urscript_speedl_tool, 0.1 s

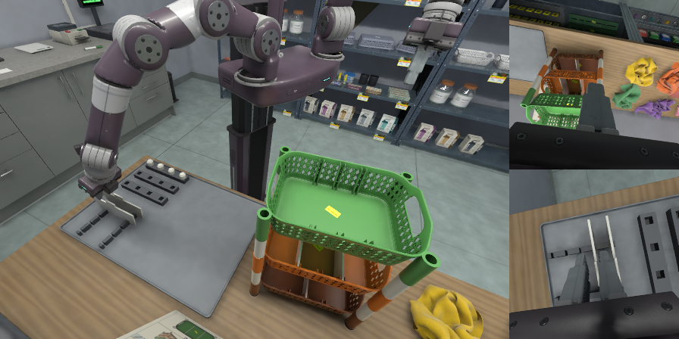R -451 554 470, -44 87 22, 44 0 90, 17. L 393 200 561, -17 93 -32, 90 0 -45, 0. Base. Camera 680, 3 68 73, 100 -5 0

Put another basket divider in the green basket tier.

speedl(in_tool([-0.010, -0.001, 0.033, 0.01, 0.02, -0.05]), a=5) # right
rq_move(208) # right
speedl(in_tool([0.000, 0.000, 0.000, 0.00, 0.00, 0.00]), a=5) # left
rq_move(255) # left
set_base([0.000, 0.000, 0.00])
